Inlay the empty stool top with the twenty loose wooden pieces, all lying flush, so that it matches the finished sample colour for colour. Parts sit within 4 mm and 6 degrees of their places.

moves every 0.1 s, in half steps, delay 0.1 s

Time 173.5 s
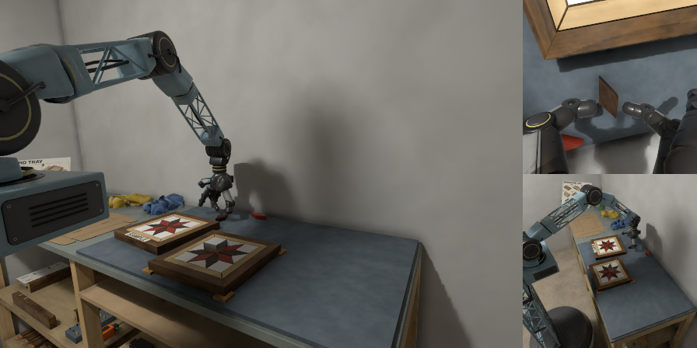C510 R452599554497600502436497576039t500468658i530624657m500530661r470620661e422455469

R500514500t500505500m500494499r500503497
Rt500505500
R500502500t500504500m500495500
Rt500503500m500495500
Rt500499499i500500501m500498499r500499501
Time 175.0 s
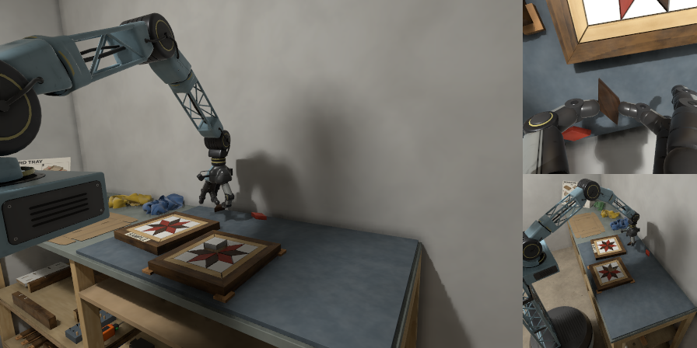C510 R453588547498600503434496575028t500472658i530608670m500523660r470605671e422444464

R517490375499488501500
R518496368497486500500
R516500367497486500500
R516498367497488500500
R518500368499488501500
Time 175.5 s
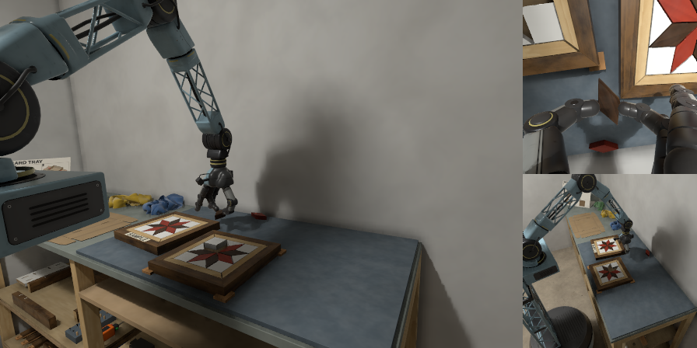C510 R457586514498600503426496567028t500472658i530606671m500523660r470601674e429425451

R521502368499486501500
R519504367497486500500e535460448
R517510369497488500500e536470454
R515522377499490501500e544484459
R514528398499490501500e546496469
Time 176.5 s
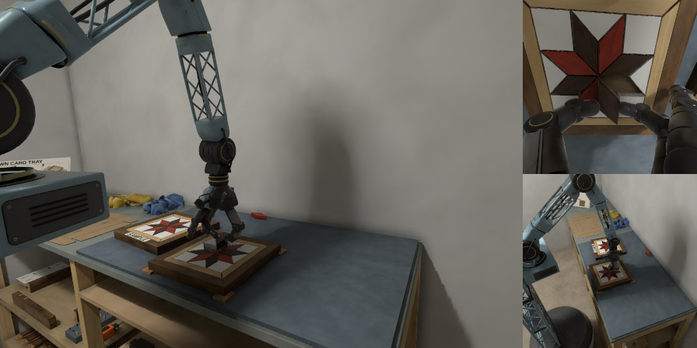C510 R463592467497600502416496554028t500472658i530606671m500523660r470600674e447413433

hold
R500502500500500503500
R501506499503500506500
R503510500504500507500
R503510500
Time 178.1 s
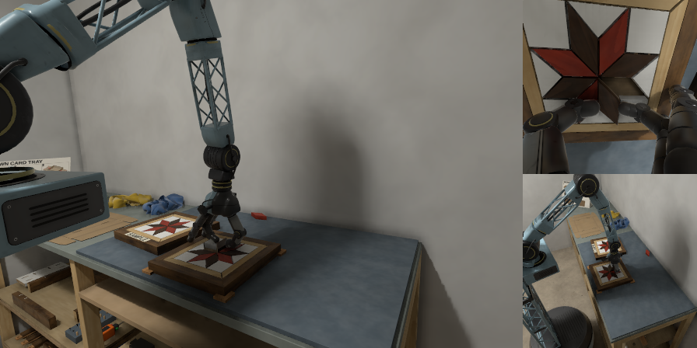C510 R463597467493600504416492553028t500472658i530606671m500523660r470601674e454417432

Rm500501500
hold
Rt500498500m500502500
Rt500498500m500502500
Rt500498500m500503500
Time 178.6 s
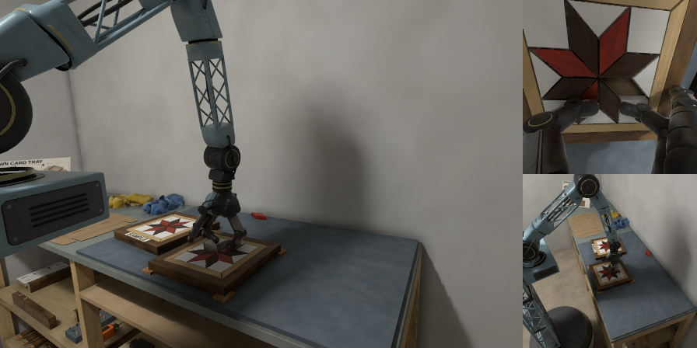C510 R463597467493600504416492553031t500470658i530606671m500525661r470601674e455418431

R500496500t500500499m500501500
R500478500t500497500m500504500
R502458504499504499500m500503500
R512452522500514494500t500498501i500508495m500503500r500510494
R522460543498528490500i500512491r500515490
R533476567497542489500i500514489r500516490e435498543
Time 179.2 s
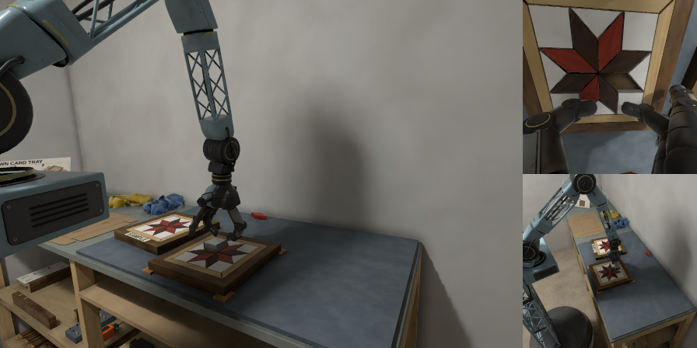C510 R464590468494600505418493557038t500468658i530607670m500529661r470602673e450413429

R540486582494552486500t500501500i500509492r500514489e438516554
R546492585493556485500i500510491r500510492e442528561
R547498587493556485500e435540568
R548500589493556485500i500509493r500504497e427554577
R548502592490558485500i500509492e427568583
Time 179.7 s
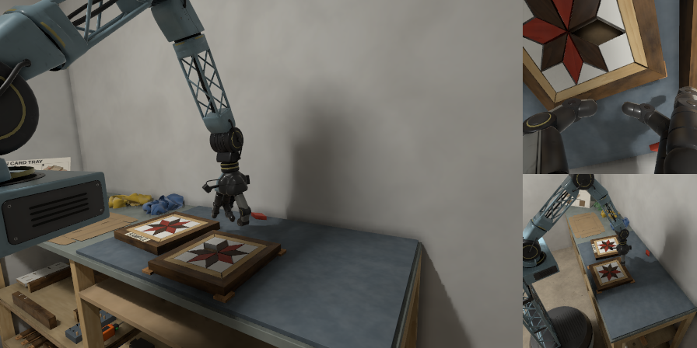C510 R475586488507600499451504587038t500468658i530618663m500529661r470623659e435417442

R551502595487560485500i500505496e437582581
R551504595487560485500i500502498
R546506588487556488500
R543508580488550492500
R541510570490546493500i500503497
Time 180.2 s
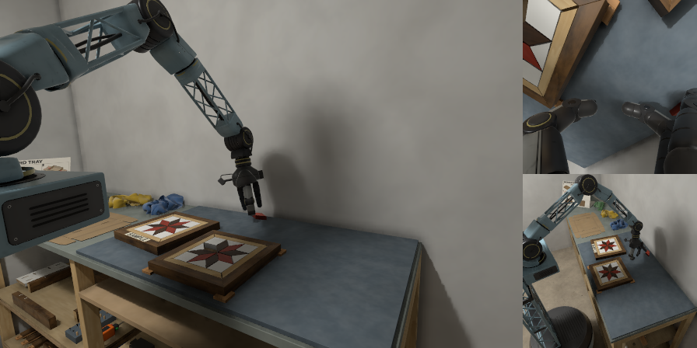C510 R488586511514597482503518598038t500468658i530623659m500529661r470625657e422439462

R535510559491538495500
R527508547493530496500
R516504526494516497500
R507502510499506499500
hold
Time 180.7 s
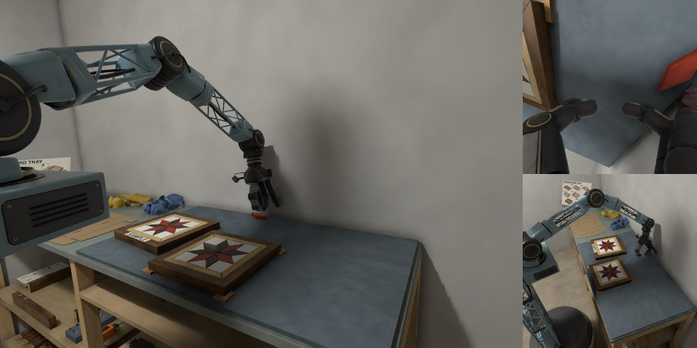C510 R496588525511595470534525591038t500468658i530622659m500529661r470625657e426461469

hold
R501514499
R501528499
R500532500
R499522501
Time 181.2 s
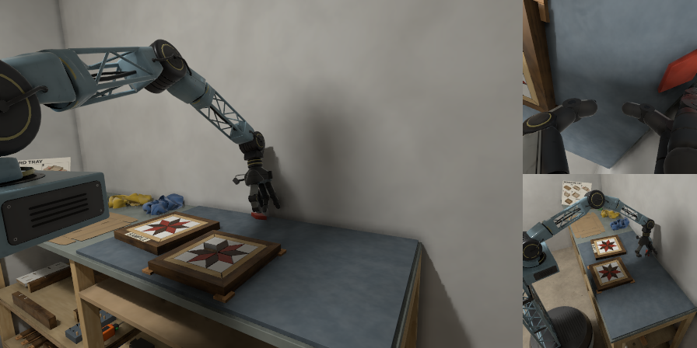C510 R496591525511595470534524591038t500468658i530622659m500529661r470625657e427463470

R491512497
R483504492
R470500488
R459500483
R453500480
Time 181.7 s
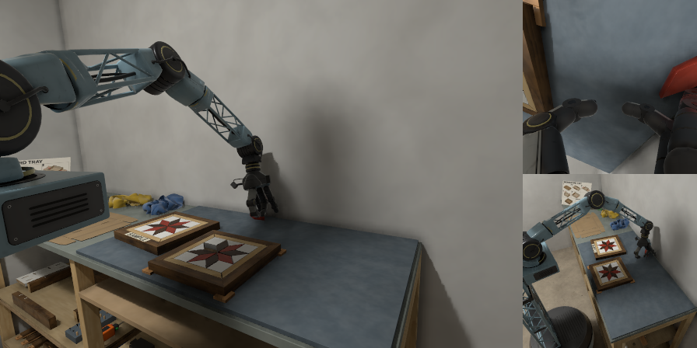C510 R493594524511595471534524591038t500468658i530622659m500529661r470625657e425462470

R451498481
R463500484
R476500491
R489500495
R497500497e493502502
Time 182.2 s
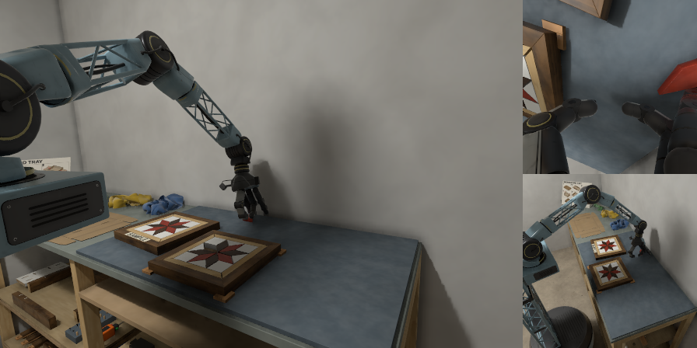C510 R483594520511595471534524591038t500468658i530622659m500529661r470625657e418456470

hold
hold
R501482501
R500466503500496500500
R497460509501482501500
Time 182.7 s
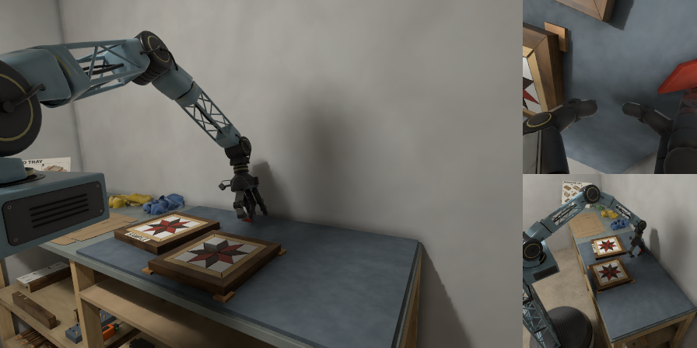C510 R482593520511595471534524591038t500468658i530622659m500529661r470625657e417455470

R496470513506464503500
R495482523509440505500
R495488531510420507500
R495492537509408508500
R497496538509404511500
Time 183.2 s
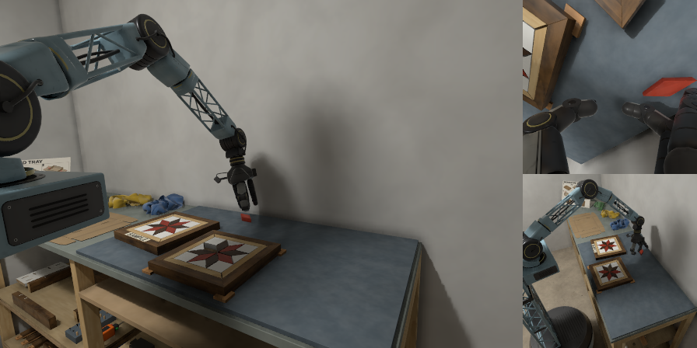C510 R481587525517597481494520598038t500468658i530622659m500529661r470625657e417445466

R497498538507404513500
R498498537506408514500
R497498538505410515500e577494471
R500500538502410516500
R500504538499408516500
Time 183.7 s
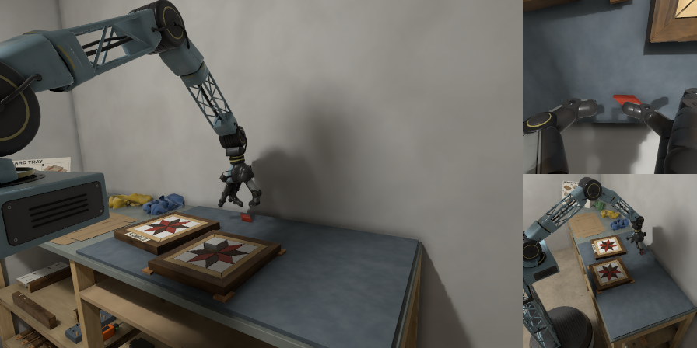C510 R480586535513599500420510560038t500468658i530622659m500529661r470625657e433439459

R501506540498410514500
R498512540495412514500
R497520538493414513500
R498532531495432509500
R500542520496454507500
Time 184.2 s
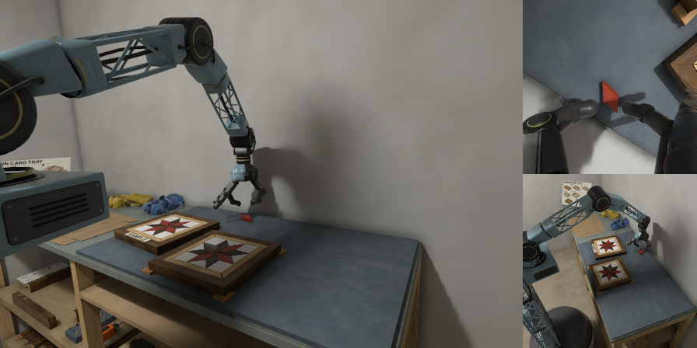C510 R479589545499600500402499483038t500468658i530622659m500529661r470625657e451451456

R499534510499476504500
R500516503
hold
hold
R497508503500514500500
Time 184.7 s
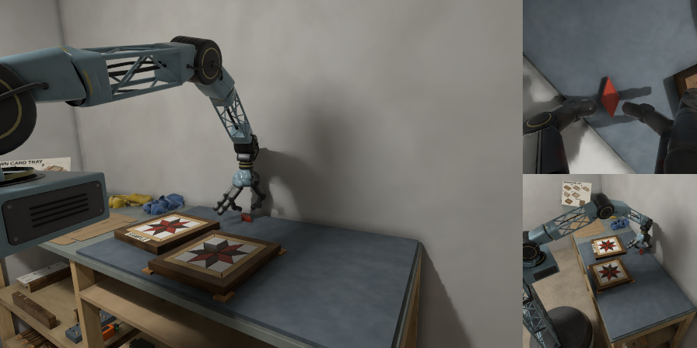C510 R479595548496600498408496461038t500468658i530622659m500529661r470625657e455461458

R496516504500528500500
R492520506500534500500
R493518504500532500500
R496520502500522500500
R497524500t500502500i500502498m500498500
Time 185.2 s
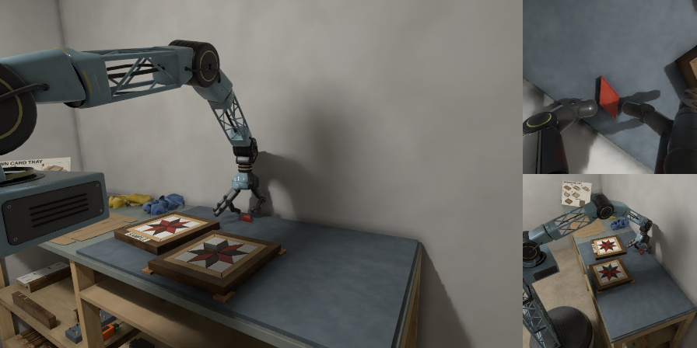C510 R478598549496600498402496482038t500468658i530622659m500529661r470625657e453463459

R500520500t500505500m500494500
R500512500
Rt500504500i500503497m500494500
R500500500t500503500m500494500
Rt500499499i500503497m500497498
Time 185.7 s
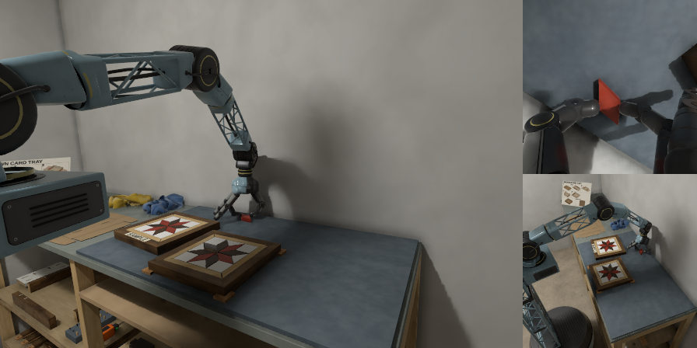C510 R478602549496600499401496486029t500472658i530621660m500524661r470625657e452466460

Rt500501498i500499500m500495497r500496503
Ri500496503r500492507
Rt500504498i500495504m500495498r500492506
R500494500i500497502r500492506
R500466500i500498501r500492506
R499436499r500492505
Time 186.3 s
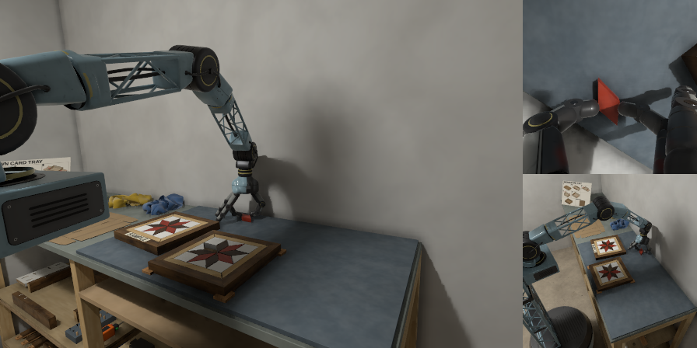C510 R478602549496600499401496486028t500471658i530612668m500523660r470615665e452465460

R495430487i500502499r500492505
R489446468500498500500
R481464435r500494503
R474472406e493404461
R467484383499498501500r500495503
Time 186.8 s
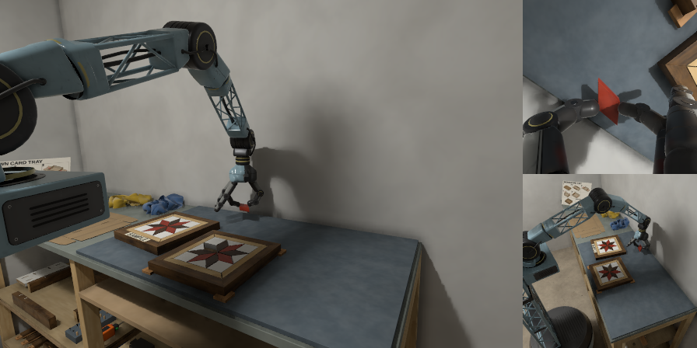C510 R476589543496600499401496485028t500471658i530609670m500523660r470605671e452449455

R464494375497496500500
R466500371497496500500
R466498371499496501500
R464498369
R464500369499498501500
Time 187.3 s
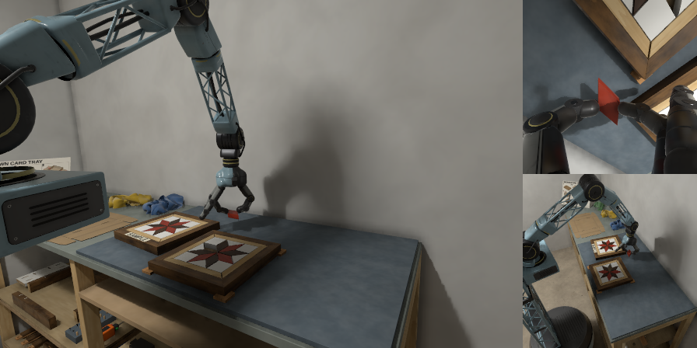C510 R467586511496600499402496483028t500471658i530610669m500523660r470600674e451426442

R466504371497496500500
R466506371
R466518376
R469526388499498501500e495484485
R477528414
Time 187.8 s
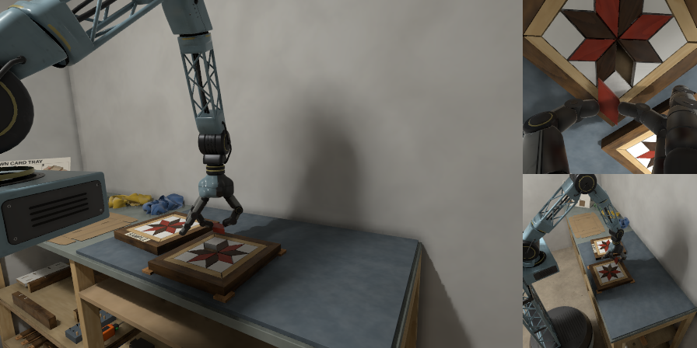C510 R458588478497600499402496480028t500471658i530610669m500523660r470600674e449413431

R486520445499498501500
R494510475
R500504492
hold
R500500500
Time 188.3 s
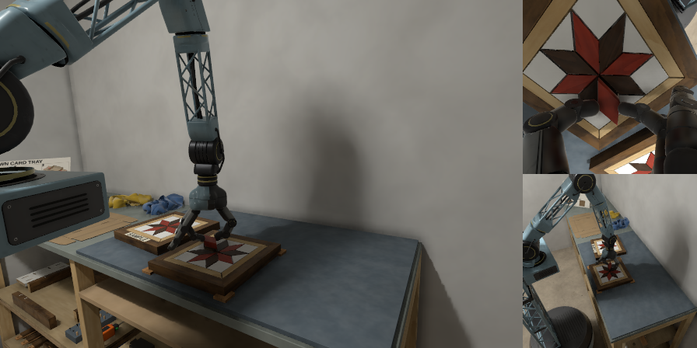C510 R454592465496600499402496479028t500471658i530610669m500523660r470600674e449413430

R500500500
R500504500499500504500
R500508500497500509500
R503510500
R501510501
R497512500
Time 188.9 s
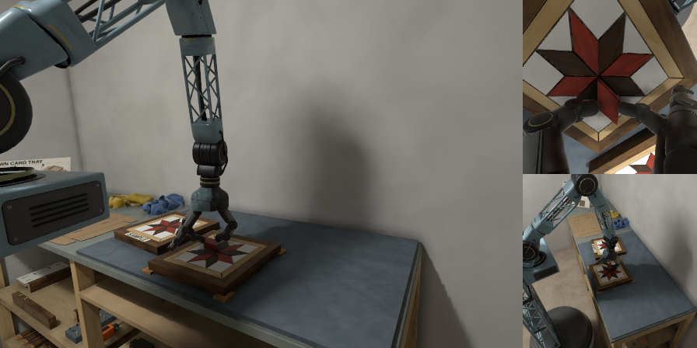C510 R455594465492600498403492479028t500471658i530610669m500523660r470600674e454415429

R499512499
R503510500500498500500
R501508501t500503499i500501499m500496499
R500506500t500501500m500499500
R500504500t500499500i500501500m500501500
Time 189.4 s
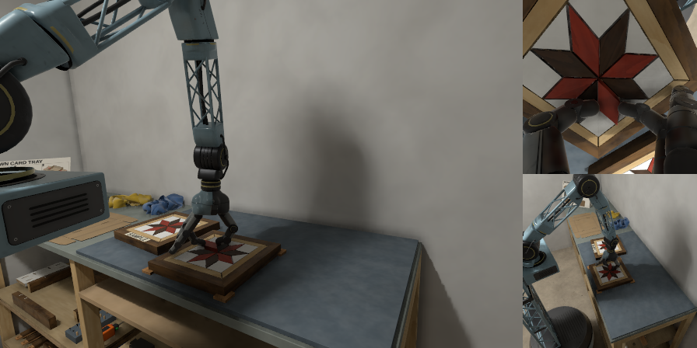C510 R454596465492600497403491478028t500471658i530609669m500523660r470600674e455417431

Ri500502499
R500502500t500498500m500501500
Rt500498500m500502500
Rt500497500m500503500
R500502500t500499500
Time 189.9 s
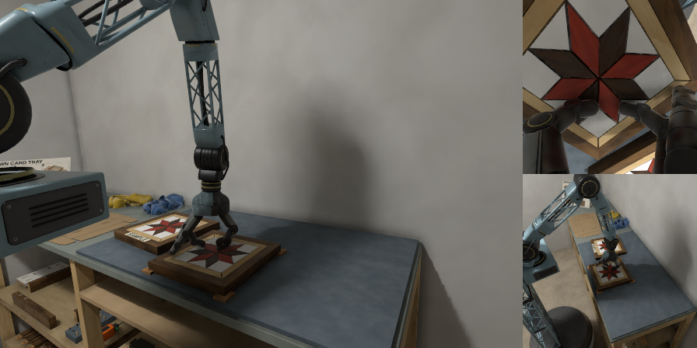C510 R454597465491600497403491478031t500470658i530610669m500524660r470601674e456418431

R500500500
R500494500
R500482500
R499464499t500497500i500504497m500505500r500506497
R496444496t500493501i500509493m500509501r500515491
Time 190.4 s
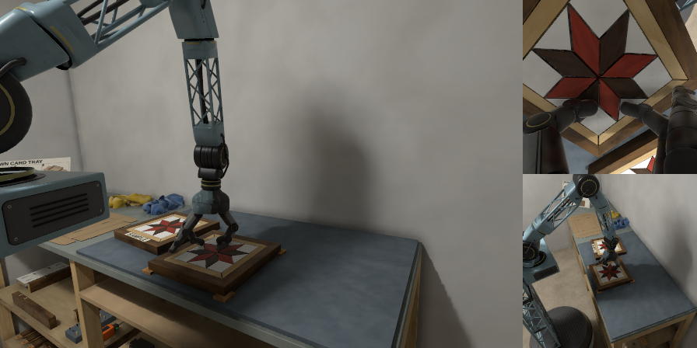C510 R454595465492600498403491478034t500469658i530610669m500527660r470601674e455417430

R486426489t500490506i500509493m500511506r500516490
R474410481t500489512i500510492m500512511r500511492
R458402471t500490514i500507494m500507512r500506495
R450400463t500491512i500505495m500510511r500505496e439418428
R444402460m500506507r500506495
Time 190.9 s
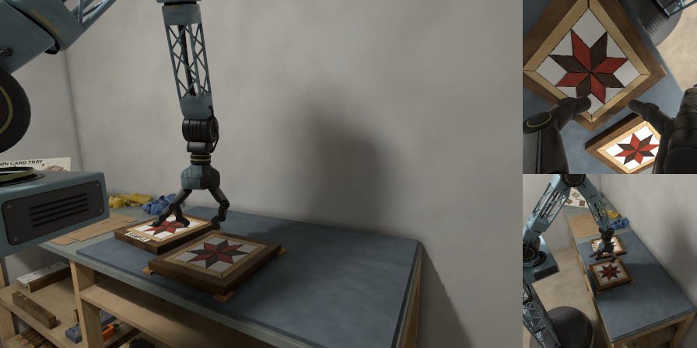C510 R448573460492600498403492478064t500455670i530622659m500542673r470616665e447401417

R442406459i500504496r500505496
R445420459i500505496r500505496
R451434462r500505496
R463456473t500500499i500505496r500504496
R476472485t500499500i500502498
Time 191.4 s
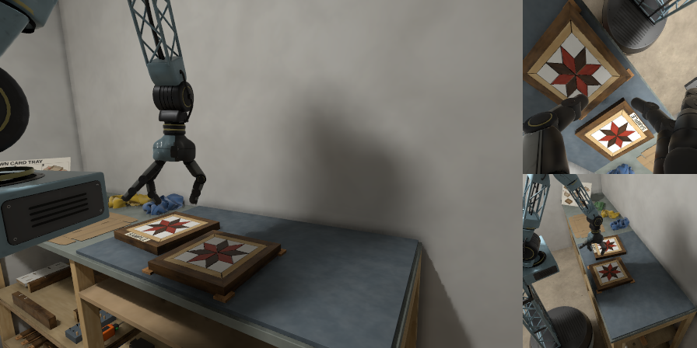C510 R434552450493600498403493478074t500450676i530624658m500548678r470623659e430383397

R490488493t500499500
hold
Ri500502498
hold
hold
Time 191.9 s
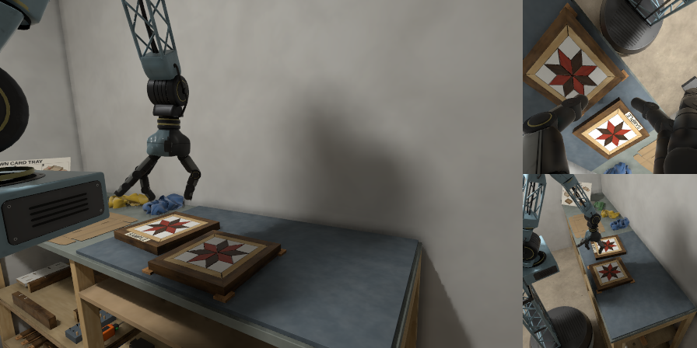C510 R432550449492600498403492478075t500450676i530623659m500548678r470624657e427381393

hold
hold
hold
hold
R499500499
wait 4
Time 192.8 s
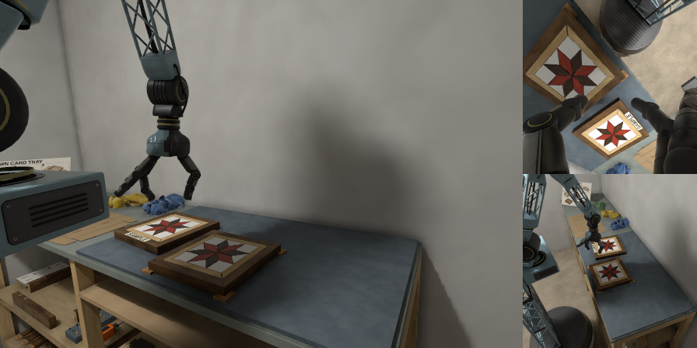C510 R432550448492600498403492478075t500450676i530623659m500548678r470624657e427381393

hold
hold
hold
hold
hold
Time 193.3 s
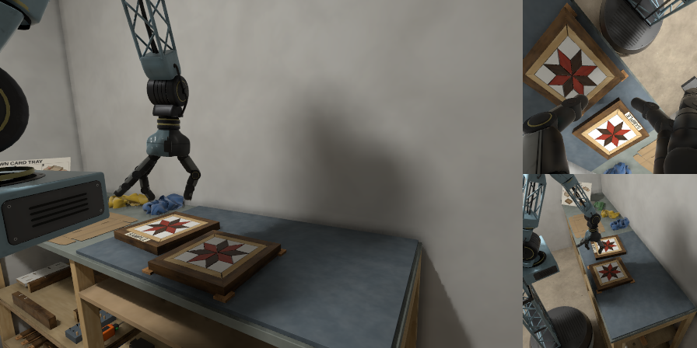C510 R432550448492600497403492478075t500450676i530623659m500548678r470624657e427381393

done
